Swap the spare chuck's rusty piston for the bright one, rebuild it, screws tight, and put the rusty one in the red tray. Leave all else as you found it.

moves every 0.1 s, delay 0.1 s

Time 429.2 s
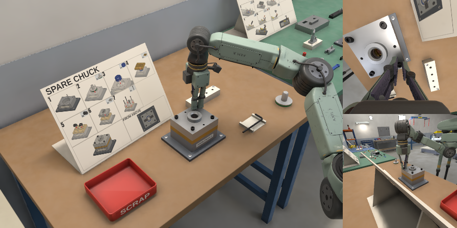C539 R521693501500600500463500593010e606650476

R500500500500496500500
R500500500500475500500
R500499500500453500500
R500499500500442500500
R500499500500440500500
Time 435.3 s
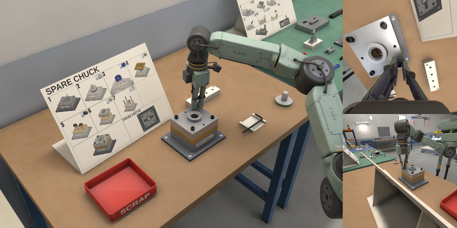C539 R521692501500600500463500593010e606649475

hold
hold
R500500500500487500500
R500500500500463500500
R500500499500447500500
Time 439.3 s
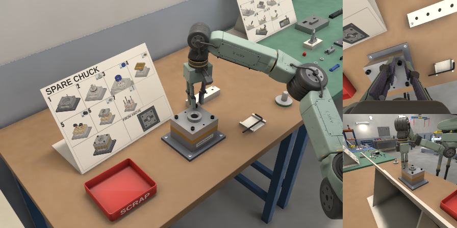C539 R521689501500600500595500531024e604657479

R502498497500558500500
R505499494500556500500
R507500492500557501500
R509500490500557500500e514492497
R510499488500558500500e514495498
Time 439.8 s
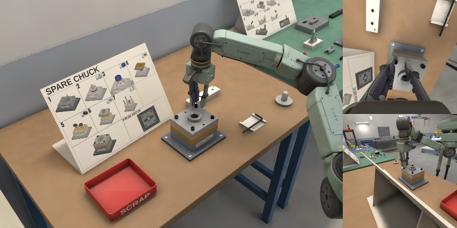C539 R524689498500600500573500431024e608650476

R511499486500558500500e515494497
R512500487500556500500e515498499
R512500487500557500500e514505503
R511500487500558500500e513502501
R510500488500557500500e512502501
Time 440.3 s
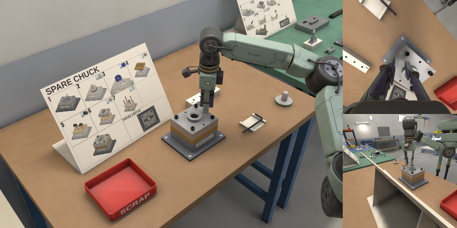C539 R530688491500600501474501404024e616649476

R509500489499556500500e510501500
R508501492499558500500e509502500
R506501493500558500500e506503501
R503503496500556500500e504502501
R501506499500556500500e502502501
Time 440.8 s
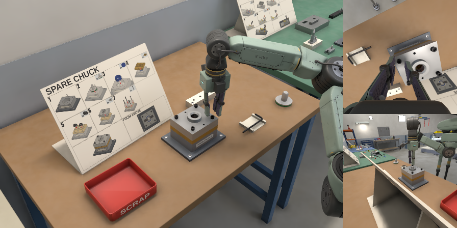C539 R534689486500600500403500476024e621650476

R500507500500557500500e501501500
R500507500500556500500e501502501
R501506500500557500500e501501501
R500506500500554500500e502495497
R500504500500534500500
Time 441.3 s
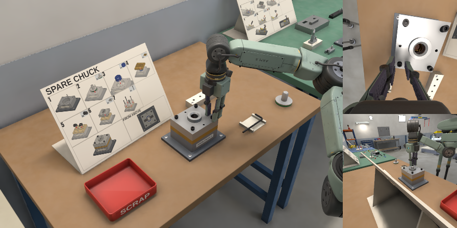C539 R534692486500600500432500573024e622650477

hold
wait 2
R500500501500500500500
R500500501500500500476
R500500500
hold
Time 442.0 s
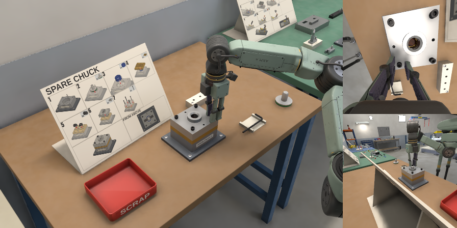C539 R534693486500600500447500585024e622648475

hold
hold
hold
hold
hold
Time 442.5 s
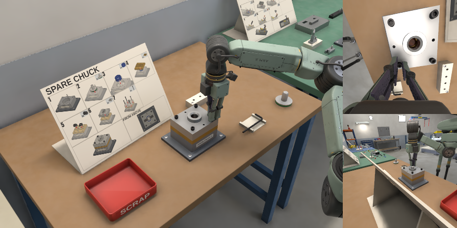C539 R534693486500600500447500585010e622648475

R500500500500496500500
R500500500500476501500
R500500500499453501500
R500500500499442501500
R500500500500440501500
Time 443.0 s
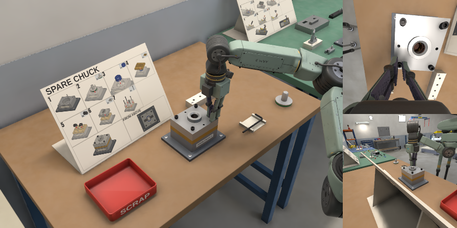C539 R534693486500600500421500562010e622652477

R500500500500441501500
R500500500500441500500
R500500500500441500500e499507503
R500500500500440501500
R500500500500440501500e501499500
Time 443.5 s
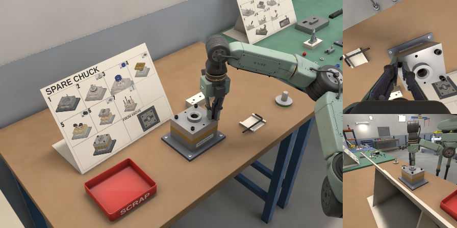C539 R534693485500600500410500456010e620659481

R500500500500441500500
R500500501500441500500e501496498
R500500501500441500500
R500500501500441500500e500498499
R500500501500441500500e500499500
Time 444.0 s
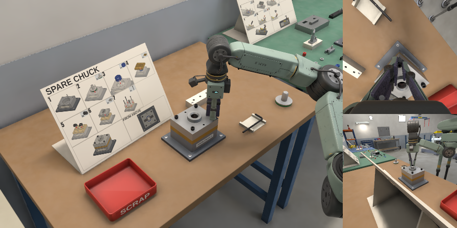C539 R535693485500600500501500400010e620660481

R500500501500441500500e501496499
R499500501500440500500e500499500
R499500501500441500500e499501500
R499500501500440500500e500501500
R499500500500440500500e500498499
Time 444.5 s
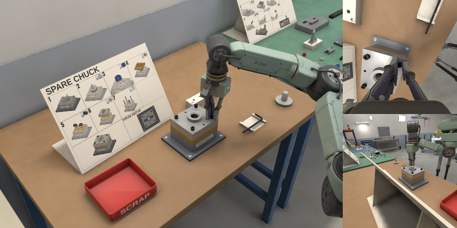C539 R535693486500600500590500456010e621660481

R499500500500440500500e500498499
R499500500500440500500e499502501
R499500500500444500511e501498499
R499500500500464500500
R499500500500488500500
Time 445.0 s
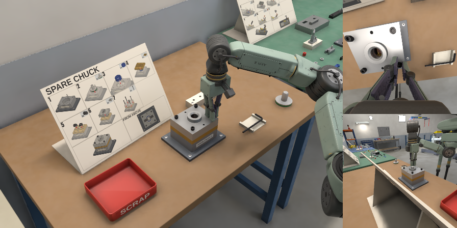C539 R535693486500600500579500561010e620659481

hold
R501500500500504500500
R501500500500525500500
R500500500500547500500e506483493
R500499500500558500500
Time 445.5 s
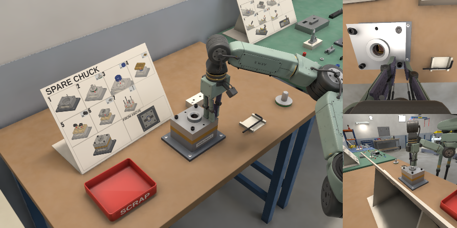C539 R535693486500600500582500558021e621658480

R501499499500559500500
R500500500500560500500e503491495
R500500500500559500500e500496498
R500500500500559500500e500501501
R500500499500559500500e501501501
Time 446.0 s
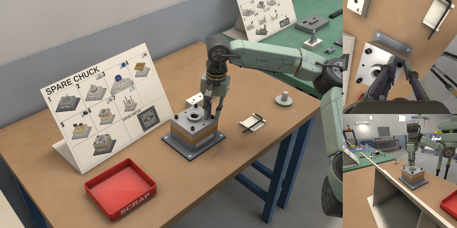C539 R535693486500600500588500452021e622651477

R499501499500560500500e500502501
R499500500500559500500e500499499
R499500500500560500500e500499499
R500500500500559500500e500502501
R500500500500560500500e501500500
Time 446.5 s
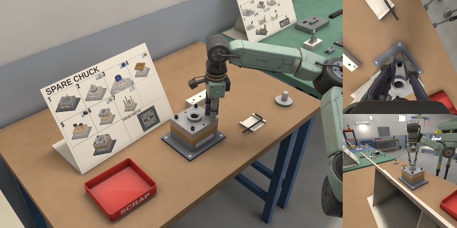C539 R534693485500600500497500400021e622651477

R500500500500560500500e500502501
R500500500500560500500e500498499
R499500501500559500500e500500500
R500500501500560500500e500499499
R500500500500560500500e500502501
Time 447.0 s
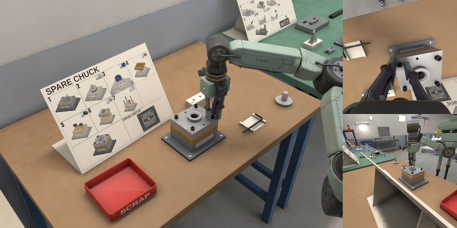C539 R534693486500600500408500460021e622651477

R500500500500559500500e500498499
R500500500500559500500e500500500
R500500501500560500500e500502501
R500500501500555500500e500502501
R500500500500534500500
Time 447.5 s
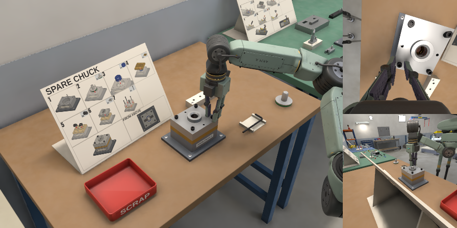C539 R534693486500600500424500565021e622651477

R500500500500512500500
hold
hold
R500500500500500500479
hold
